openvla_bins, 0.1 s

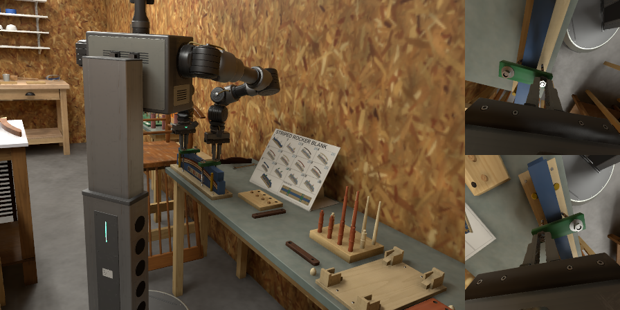R -77 12 1861, -5 96 27, -93 5 -37, 12. L -249 -41 2020, -5 96 27, -83 11 -54, 12. Base. Camera 667, 5 -96 -27

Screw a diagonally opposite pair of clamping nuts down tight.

128 128 128 127 151 134 0 128 128 128 127 150 134 0 128 128 128
